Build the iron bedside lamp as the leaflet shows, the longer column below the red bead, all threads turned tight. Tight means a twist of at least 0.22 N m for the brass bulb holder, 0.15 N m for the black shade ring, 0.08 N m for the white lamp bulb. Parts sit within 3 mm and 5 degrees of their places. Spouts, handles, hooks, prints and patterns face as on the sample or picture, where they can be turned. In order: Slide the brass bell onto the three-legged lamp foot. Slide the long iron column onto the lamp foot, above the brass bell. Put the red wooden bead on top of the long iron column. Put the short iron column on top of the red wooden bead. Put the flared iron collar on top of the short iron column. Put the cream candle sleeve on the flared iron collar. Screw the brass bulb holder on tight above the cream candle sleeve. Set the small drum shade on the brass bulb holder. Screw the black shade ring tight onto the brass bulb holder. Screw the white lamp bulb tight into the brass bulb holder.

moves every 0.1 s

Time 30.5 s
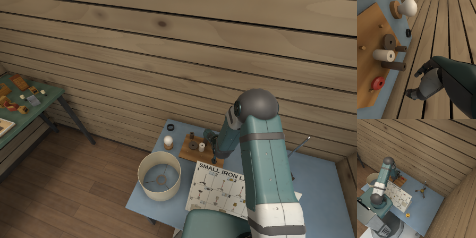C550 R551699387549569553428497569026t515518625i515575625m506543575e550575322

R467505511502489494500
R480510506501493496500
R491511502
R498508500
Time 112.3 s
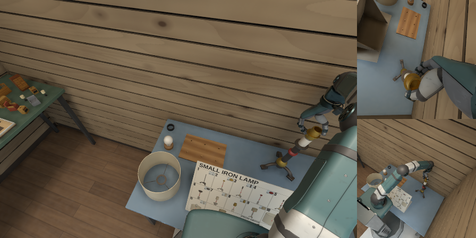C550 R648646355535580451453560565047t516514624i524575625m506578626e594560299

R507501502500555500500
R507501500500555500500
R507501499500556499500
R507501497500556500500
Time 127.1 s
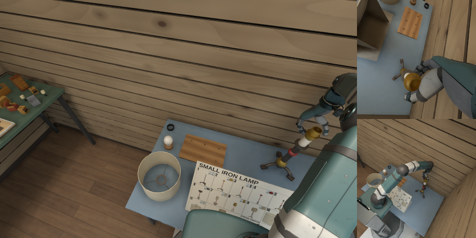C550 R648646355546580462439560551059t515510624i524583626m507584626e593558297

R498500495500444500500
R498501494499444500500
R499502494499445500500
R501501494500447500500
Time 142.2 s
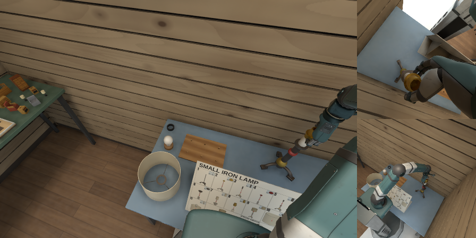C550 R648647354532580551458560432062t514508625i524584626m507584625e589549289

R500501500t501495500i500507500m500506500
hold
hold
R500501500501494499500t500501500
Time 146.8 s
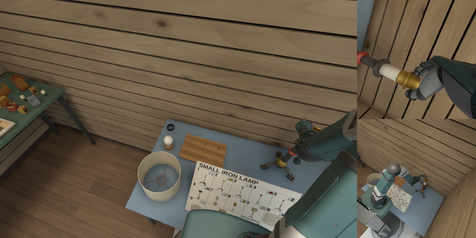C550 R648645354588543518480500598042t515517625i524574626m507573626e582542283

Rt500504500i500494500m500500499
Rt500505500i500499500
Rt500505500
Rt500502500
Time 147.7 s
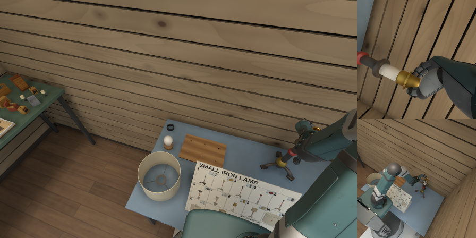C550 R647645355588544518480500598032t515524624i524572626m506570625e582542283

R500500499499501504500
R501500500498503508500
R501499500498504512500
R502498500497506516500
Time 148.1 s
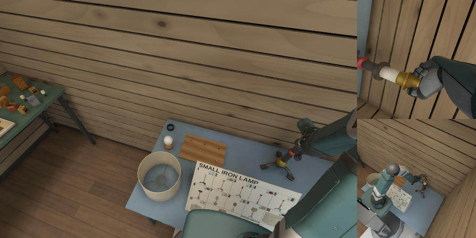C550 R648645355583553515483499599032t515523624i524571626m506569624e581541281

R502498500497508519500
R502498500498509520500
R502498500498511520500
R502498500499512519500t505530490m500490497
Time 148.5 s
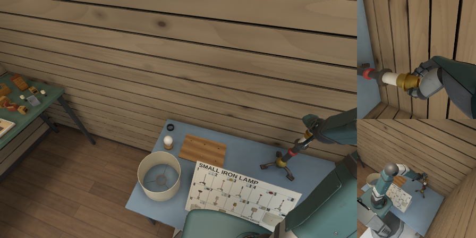C550 R648645355563577501499499600031t513523624i524571626m506568624e579539279

R502498500500513518500
R502498499501514517500
R502498499502515517500
R502498500503516516500
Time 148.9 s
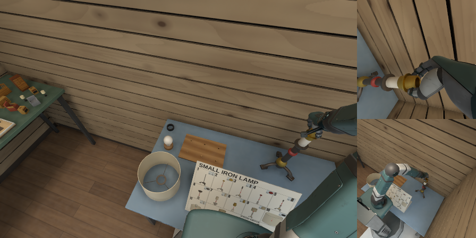C550 R648644355541591492520499598030t512523624i524568626m506568624e580539279

R502499500503516515500
R502499499504517514500t509529490i497484495m499489497
R502499499505518514500
R502498499506518513500
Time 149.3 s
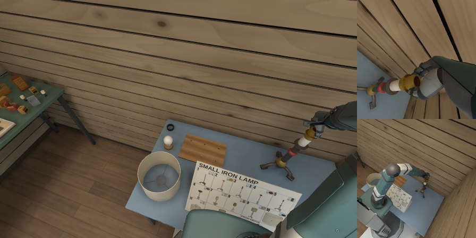C550 R648645355519598491544500590029t511525624i524569626m505568624e582540279

R502498499506519512500
R502499498507519511500
R502499498508519510500t511528491i497482494
R502499498509519510500
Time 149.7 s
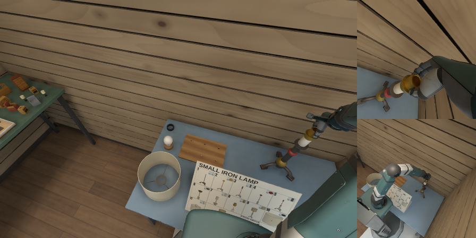C550 R649645355502600499566500575029t510525623i525569626m505568624e583541279

R502499498509519509500t513528491
R501499498510519509500
R501500498511519508500
R501500497512519507500
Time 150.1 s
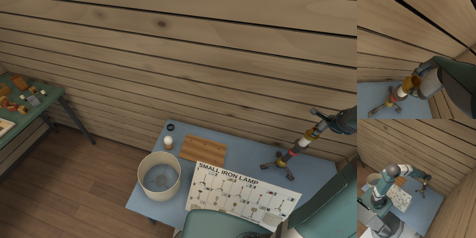C550 R649644355491599514584500555029t511525624i525568626m505569624e583540278

R501500497513519507500t513528490
R501501497513518507500
R501501496514518506500
R501501496515517505500
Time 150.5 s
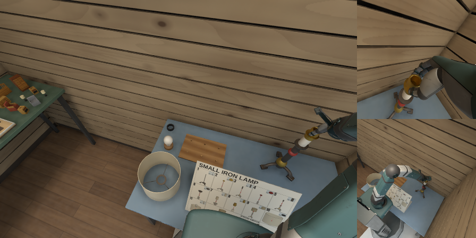C550 R648644354488593536595500532029t511526623i525569626m505570625e582539277

R501501496516516504500t514528491i496482494m500487496
R501501496515514503500
R501502497513511503500t515528491
R501502497509508502500
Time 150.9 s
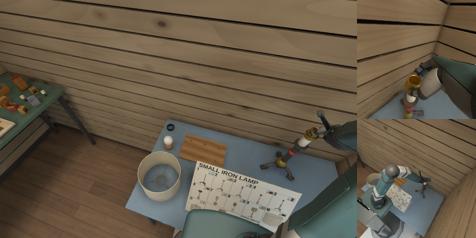C550 R648644354492583554599500516029t511525624i524569626m506570625e582539276

R501502498506505501500
R501501498503503501500t516528490
hold
hold
Rt509515497i498490498m500493498
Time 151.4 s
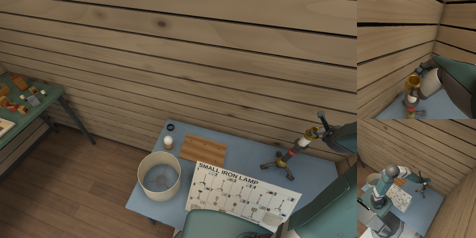C550 R648644354492582557599500513030t511525623i524569626m506570625e582539276

Rt499500500i500499500m500499500
Rt500498500i500502500m500502500
Rt501496500i500504500m500503500
Rt503490500i500511499m500510500
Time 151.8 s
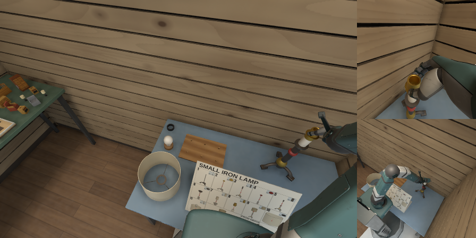C550 R649644354493582557599500512037t511522624i524573626m506574625e582539276

Rt504488500i500511499m500512500
Rt503492501i500506499m500505500
Rt502498501
Ri500499500
Rt501501500
hold
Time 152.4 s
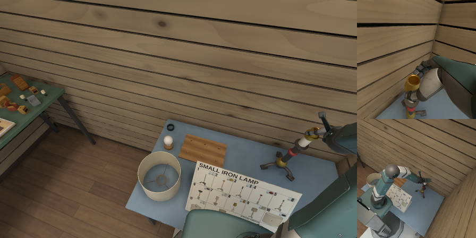C550 R649644354493581558599500512053t515513624i524581625m506581625e582539276

hold
R501501501497498499500
R501501501493494498500
R501500502486488497500
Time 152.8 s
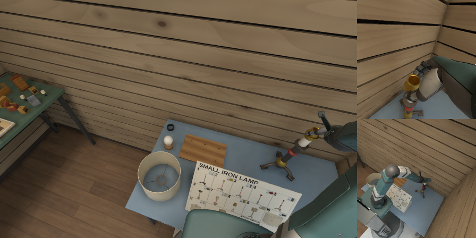C550 R649644354492584553599500516053t515513624i524581625m506581625e582539276

R501499504480482495500
R500499505476474492500
R499499505475468489500
R498499505476465486500
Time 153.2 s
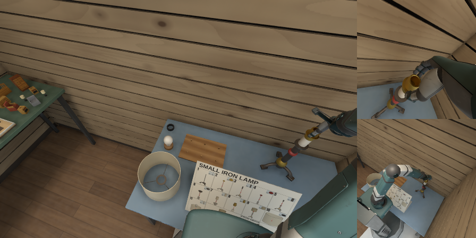C550 R649644354491599513583499556053t515513624i524581625m506581625e583540277

R498500504479464484500
R497501503484468484500
R497501503489474485500
R497501502493482489500
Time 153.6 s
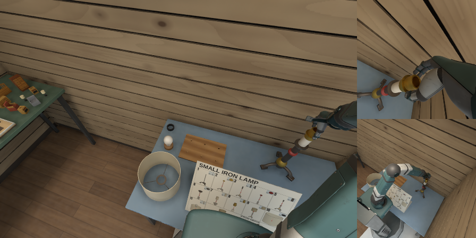C550 R649644355511599493554500584052t515513624i524581625m506581625e583540279

R498501501496489493500
R499501500498494497500
R499502500499498499500
hold
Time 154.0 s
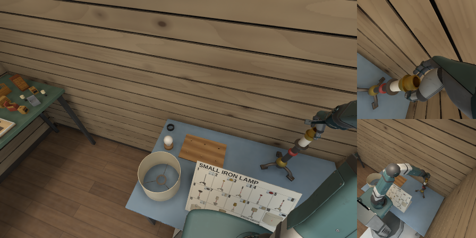C550 R649644355519598491544500590052t515513624i524581625m506581625e582540279

hold
R500501500t500505500i500495500m500495500
hold
Ri500495500m500495500
Rt500504500i500495500m500495500
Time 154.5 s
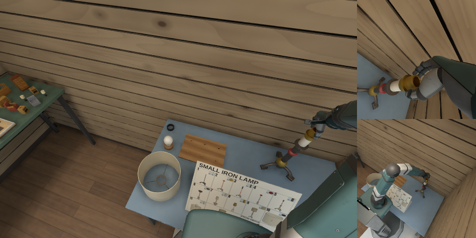C550 R649644355519598491544500590043t515518624i524576625m506576625e582540279

Rt500504500i500495500m500495500
Rt500504500i500495500m500495500
Rt500504500i500495500m500495500
Rt500504500i500495500m500495500
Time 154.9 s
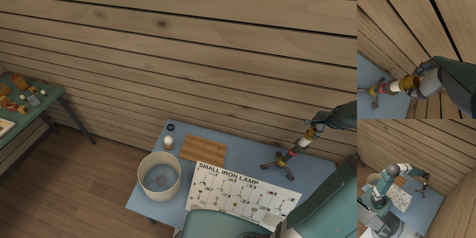C550 R649644355519598491544500590033t515522625i524569626m506570626e582540279

Rt500504499i499498499m500498499
Rt501515496i499493498m500493497
Rt502526492i498488496m500488495
Rt503529491i498486496m500487495
Ri498485496m499486495
R500500500501502501500
R501500500502504503500
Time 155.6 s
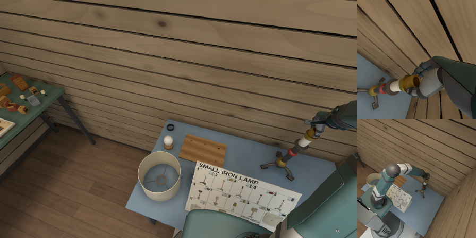C550 R649644355518598491545500589029t515524624i524568625m505568625e582540279

R501500500502507504500
R502500499503509505500
R502500499505512507500
R502500499506515508500
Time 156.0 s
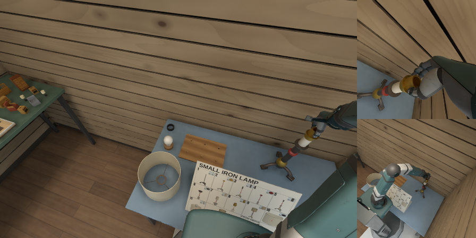C550 R649644355509599494557500582029t512524624i524568625m505568625e583541279

R503500498507517509500
R503500497508518509500t509529490
R503500497509517508500
R503500496509516507500
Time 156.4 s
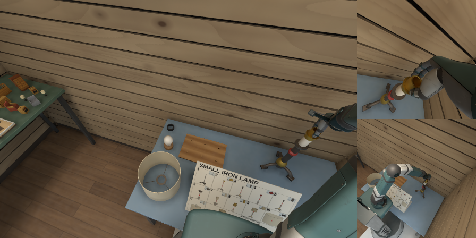C550 R649644355496600505575500566028t507525623i525566625m506569625e583540278

R503501496508514506500t515528491m500485495
R503501496506511505500
R502501497504508504500t518528491
R501501498503506503500
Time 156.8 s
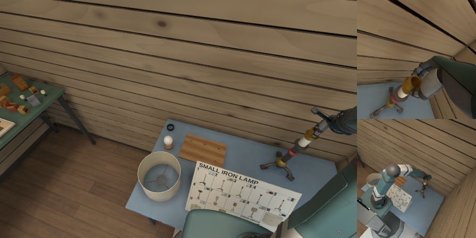C550 R649644355490598515584500554028t506526623i525567625m507569625e583540278

R501501498502504501500
Rt520528491i496486496m499484494
hold
Rt521529490
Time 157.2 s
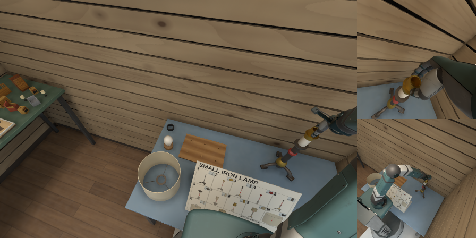C550 R649644355490598518586500551028t506526623i524567625m507569625e583540278

Rt516522494i498489497m499488496
Rt506508499i500496499m500496499
Rt499499500i500501500m500501500
Rt500497500i500503500m500503500
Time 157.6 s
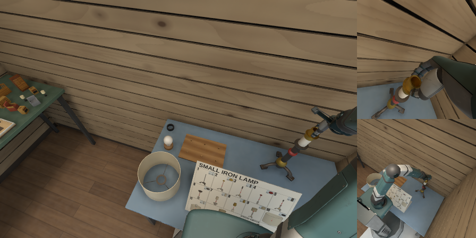C550 R649644355490598518586500551030t505524623i525568625m507570625e583540278

Rt501495500i500505500m500505500
Rt506487501i500513500m500512500
Rt507489501i500510500m500508500
Rt507494501
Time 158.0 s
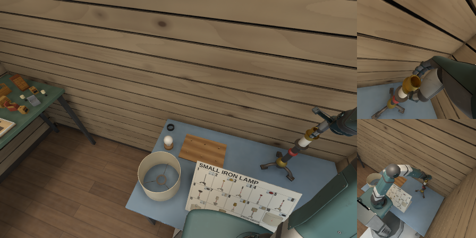C550 R649644354489598518586500551052t510514624i524579626m507581626e583540277

hold
Rt502501500i499500500
Rt501501500
Rt501501500
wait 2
R500496500t501512500i500488500m499488500
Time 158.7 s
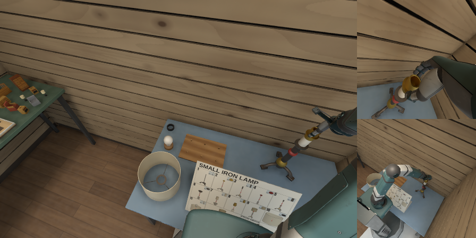C550 R649644354489598518586500551052t515513624i523580625m507581625e583540277

R499490500
R493484504500500501500t500507500i500493500m500492500
R484483509500500503500t500507499i500496499m500496499
R470494516500499506500t501516496i499492498m500491496
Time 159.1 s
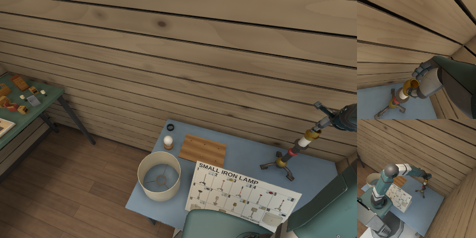C550 R646638356487598518586502551033t515524624i524570625m506574626e580538276

R459508520500499508500t501518495i499491498m500487496
R453515522499499508500t501515496i499492498m500490497
R452516521499499509500t501509497i500494499m500494499
R451516519499499509500t499486504i501506502m500506503
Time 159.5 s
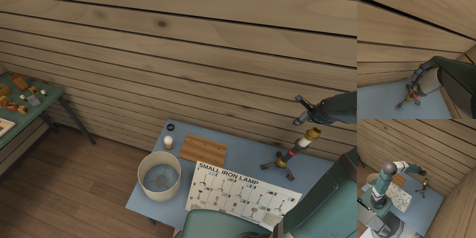C550 R627642364476596516585513552002t517543620i523559623m506560622e576538279

R450516517498499508500
R449516515498499508500m500506502
R448517513497500508500
R448517510497500508500
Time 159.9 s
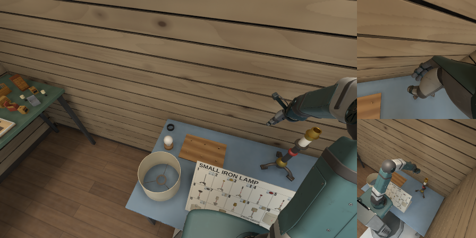C550 R606649370464593513582524552025t515527624i524567625m506567625e572539284

R448516509497499507500
R448516506496499507500
R447517503495500507500
R447517501495500506500
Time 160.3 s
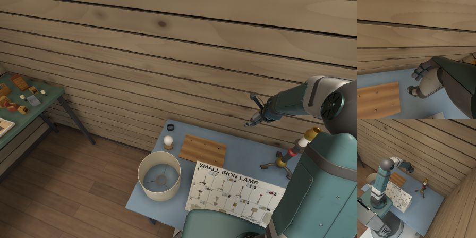C550 R583655372455589507579536551026t515526624i524567625m506567625e566541289

R447517499495500506500
R447517497495500505500
R447517494495500505500
R448517491494500504500
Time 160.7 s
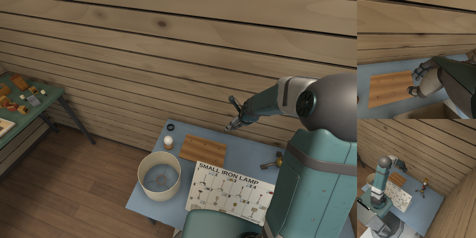C550 R564661371449586501576544548026t515526624i524567625m506567625e559542293

R449517489494500504500
R449518487494500503500
R450518485493500503500
R451518482493500502500
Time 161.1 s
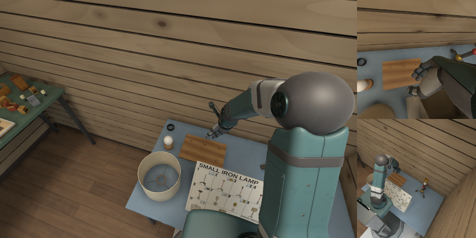C550 R539670364444583492573553543026t515526624i524567625m506567625e551544296

R452518479493500502500
R454518477493501501500
R455518476493501500500
R456518473493500499500
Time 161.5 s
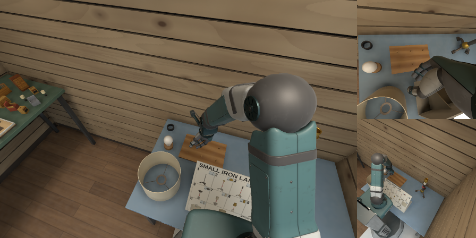C550 R519677354443580484573559536026t515526624i524567625m506567625e541547299

R459518472493500499500
R468520476494500499500
R477520481496500499500
R488518489498500499500
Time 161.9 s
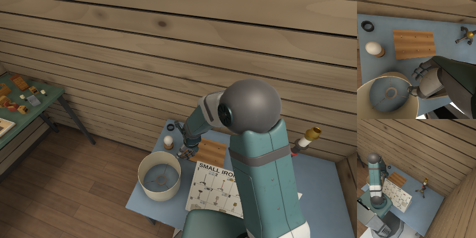C550 R505685344444580477574560531026t515526624i524567625m506567625e531551300

R496514496
R500508500
hold
hold
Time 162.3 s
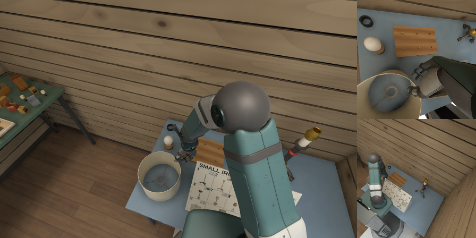C550 R504689343444580477574560531026t515526624i524567625m506567625e530553302

R500504500
R500509500
R500516500
R500520500500500500500
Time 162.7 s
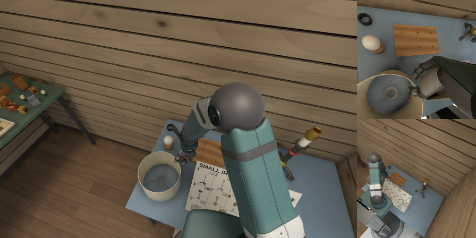C550 R504692343444580477574560531026t515526624i524567625m506567625e529556304

R501519500
R501516500
R500513500
R500510499
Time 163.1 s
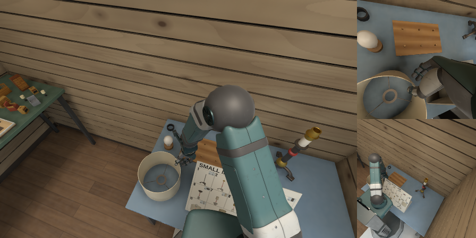C550 R504699342445580477574560530026t515526624i524567625m506567625e527560308

R500505500
hold
hold
Rt500505500i500495500m500495500
hold
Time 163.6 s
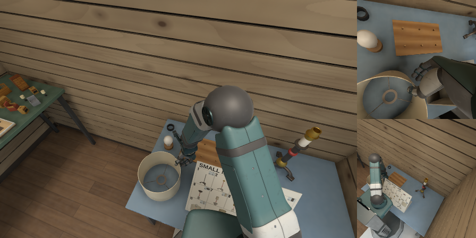C550 R504700342444580477574560531024t515527624i524566625m506566625e527561309

Ri500495500m500495500
Rt500499500i500495500m500495500
Ri500495500m500495500
Ri500494500m500495500
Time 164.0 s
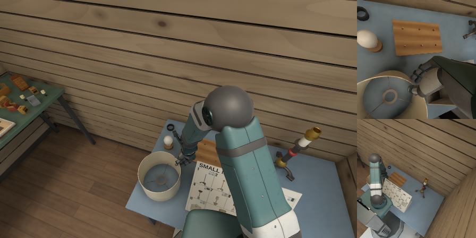C550 R504700342444580477574560531015t515529624i524559626m506559625e527561309

Ri500494500m500495500
Ri500494500m500495500
Ri500495500m500495500
Rt500504499i500498499m500499499
